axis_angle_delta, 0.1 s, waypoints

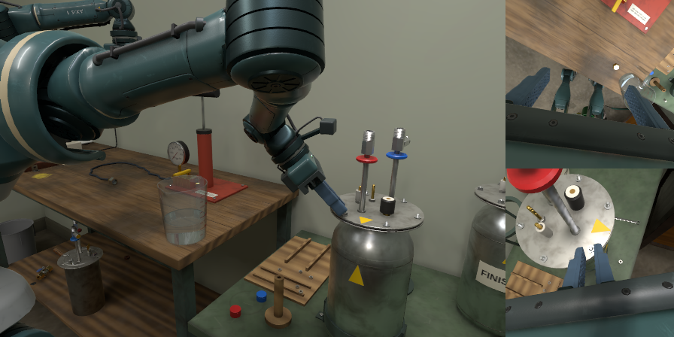R 281 -576 983, 14 -66 -74, -97 -23 2, 14. L 483 27 1175, 0 0 -100, 0 -100 0, 110. Base. Camera -316 -609 1231, 91 31 -29, 32 -95 0

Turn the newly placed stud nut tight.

right position: -0.3 -2.2 0.0; rotation: 0.04 -0.60 0.80 0.6
left position: 0.0 0.0 -0.1
base: 0.0 0.0 0.0
